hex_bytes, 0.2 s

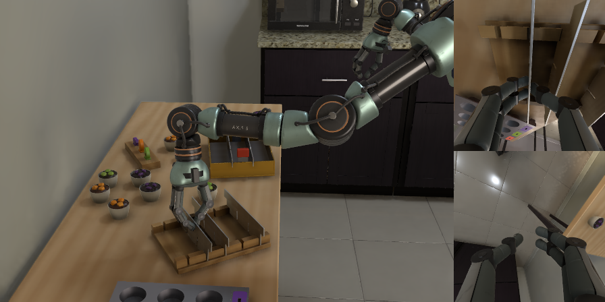R 462 597 1879, -29 96 5, -89 -24 -38, 19, tips 0 -19 146, 12 18 147, -12 17 147. L -89 695 1095, 4 97 -25, 91 7 42, 0, tips 0 7 144, 12 -7 146, -12 -6 146. Base. Camera 756, -1 43 90, 100 2 0

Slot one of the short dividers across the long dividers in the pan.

800800800800800800D818008008008008008008008008007CE7F073A800800800FFA800800800800800800800800800800800800
